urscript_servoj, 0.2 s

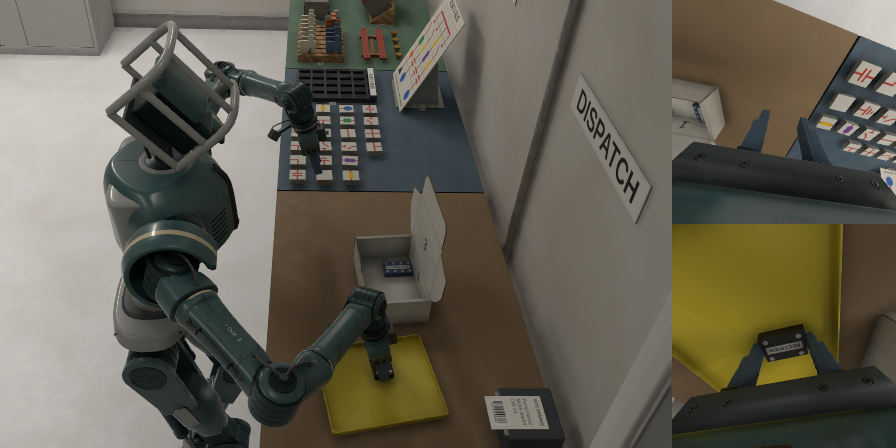R joints 72 54 -87 109 -113 75 -127, 468 -234 924, 20 2 -98, -6 100 1, 59. L joints 66 80 -53 133 -95 93 -129, 366 309 1077, 25 -1 -97, 0 100 -1, 40. Torso joints 453. Base. Camera 241 -1133 2125, 10 75 -66, 99 -10 3
servoj([1.2617, 0.9495, -1.5115, 1.8941, -1.9648, 1.3132, -2.2213]) # right
rq_move(117) # right
servoj([1.1482, 1.3881, -0.9193, 2.3204, -1.6627, 1.6312, -2.2531]) # left
rq_move(163) # left
set_torso([0.453])
set_base([0.000, 0.000, 0.0000])

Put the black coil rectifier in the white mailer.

servoj([1.3147, 0.9631, -1.4772, 1.9250, -1.9086, 1.3787, -2.2257]) # right
rq_move(132) # right
servoj([1.1477, 1.3899, -0.9191, 2.3213, -1.6623, 1.6298, -2.2536]) # left
